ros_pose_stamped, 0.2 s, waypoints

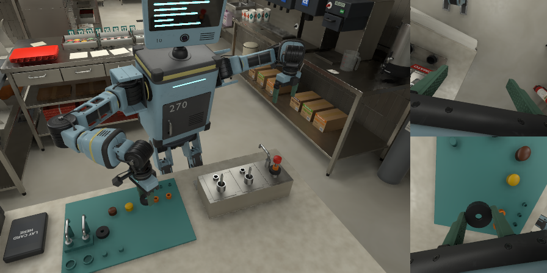R 440 -371 140, 0 0 -100, -97 -24 0, 45. L 342 383 296, 0 0 -100, 0 100 0, 110. Base. Camera 1089 -547 906, -67 44 -60, 54 84 2
right_pose: {position: {x: 0.4404, y: -0.3710, z: 0.1405}, orientation: {x: 0.787, y: -0.617, z: 0.001, w: 0.002}}
right_gripper: {position: 0.0452}
left_pose: {position: {x: 0.3416, y: 0.3833, z: 0.2963}, orientation: {x: 0.001, y: -1.000, z: 0.000, w: 0.002}}
left_gripper: {position: 0.1100}
base: {forward: 0.0000, left: 0.0000, turn_left: 0.000}

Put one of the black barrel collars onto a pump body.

right_pose: {position: {x: 0.4505, y: -0.3221, z: 0.1625}, orientation: {x: 0.833, y: -0.553, z: 0.001, w: 0.001}}
right_gripper: {position: 0.0354}
left_pose: {position: {x: 0.3416, y: 0.3834, z: 0.2964}, orientation: {x: 0.001, y: -1.000, z: 0.000, w: 0.001}}
base: {forward: -0.0001, left: 0.0000, turn_left: 0.000}
